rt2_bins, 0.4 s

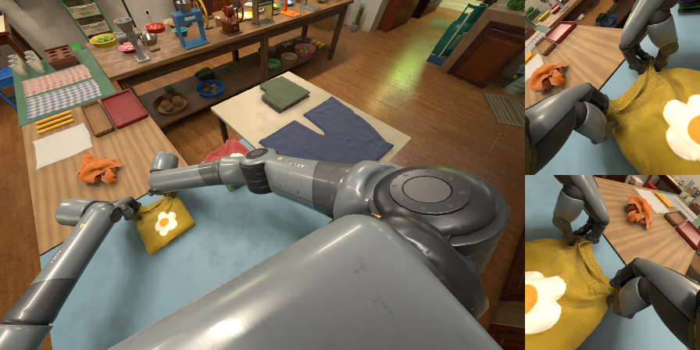R 586 153 20, -23 -7 -97, 77 60 -23, 2, tips 17 43 120, 25 60 124, 6 62 124, -14 59 121. L 553 289 20, -24 -6 -97, -96 12 23, 3, tips 18 -42 120, 25 -61 124, 6 -62 123, -14 -59 121. Base. Camera 112 -32 686, 49 -25 -83, -46 -89 0

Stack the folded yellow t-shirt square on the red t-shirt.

0 127 126 128 126 132 128 255 129 130 128 128 127 128 128 126 128 128 127 128 126 128 128 127 131 128 254 128 127 127 128 129 128 128 128 128 128 129 128 128 128 128
